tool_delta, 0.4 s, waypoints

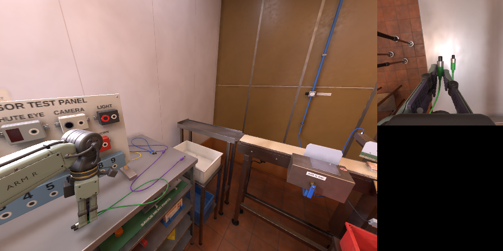R -322 402 283, -12 99 -12, -71 0 70, 13. Base. Head -22 19. Camera 1353, 0 33 94, 100 0 0

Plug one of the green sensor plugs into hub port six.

R500500500500500500487 B500500500
